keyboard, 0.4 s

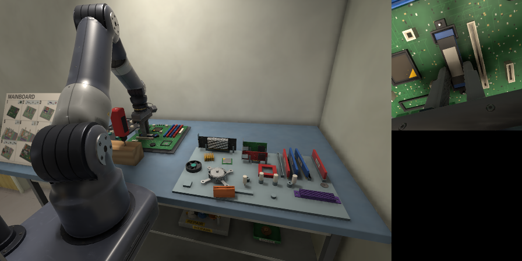R -278 388 845, 0 100 1, -25 1 -97, 21. Base. Camera 424, -3 42 91, 100 7 0

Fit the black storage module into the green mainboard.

> z15
